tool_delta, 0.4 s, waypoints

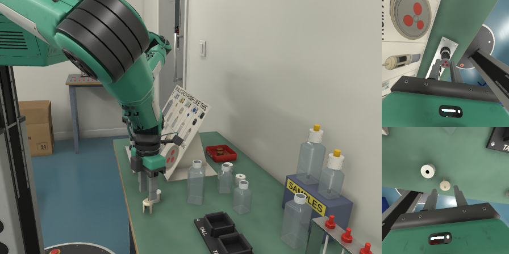R -108 434 722, -1 100 -1, 62 0 -78, 42. L -177 386 995, -1 100 -1, -83 -1 -55, 26. Base. Camera 1280, 1 31 95, 100 -3 0

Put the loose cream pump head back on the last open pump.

R500500500500500499500 L499499501500500500499 B500500500
